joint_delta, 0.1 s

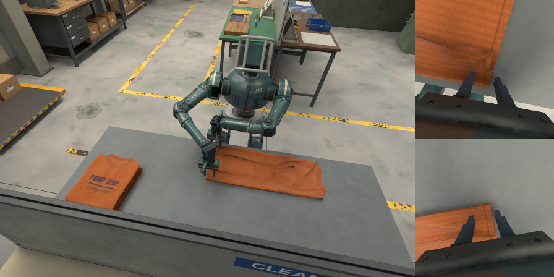R joints 86 30 -100 78 -89 75 -132, 537 -149 831, 0 6 -100, 0 -100 -6, 44. L joints 83 -13 -100 87 -96 84 -79, 302 -147 833, -1 5 -100, -1 -100 -5, 44. Torso joints 352. Base. Camera 1331 -38 1906, -71 -11 -70, -19 98 3

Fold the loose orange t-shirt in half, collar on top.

R494498498497496494499500 L494501493497494493499500
